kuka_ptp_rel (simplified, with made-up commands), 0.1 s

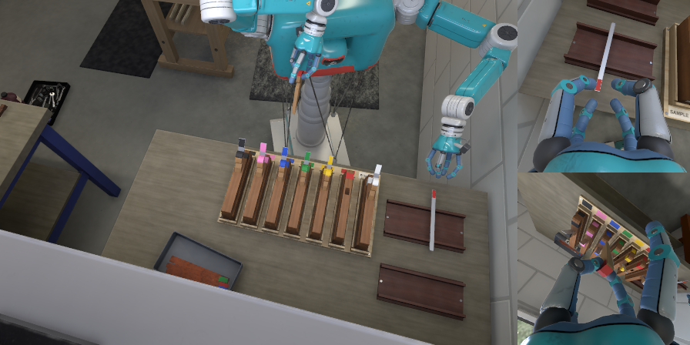R joints 137 53 -81 128 114 -100 43, 317 -149 293, 45 -32 -83, 57 82 0, 5, tips 0 -10 123, 75 0 122, 0 8 121, -75 0 122. L joints 70 67 -66 102 -124 50 13, 620 273 93, 70 -18 -69, 40 -70 59, 33, tips 0 23 123, 23 0 123, 0 -23 123, -23 0 123. Torso joints 391. Base. Camera 1032 -298 1126, -43 -2 -90, 10 99 -7

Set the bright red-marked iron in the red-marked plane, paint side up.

R: PTP_REL {A1 0.01, A2 0.05, A3 0.02, A4 0.05, A5 0.02, A6 0.00, A7 0.02}
R: GRIP(0.0)
R: SET_thumb({thumb_x 0.0, thumb_y 0.6, thumb_z -1.1})
L: PTP_REL {A1 -2.58, A2 0.56, A3 -0.34, A4 0.14, A5 -3.42, A6 -3.65, A7 -1.22}
L: GRIP(33.3)
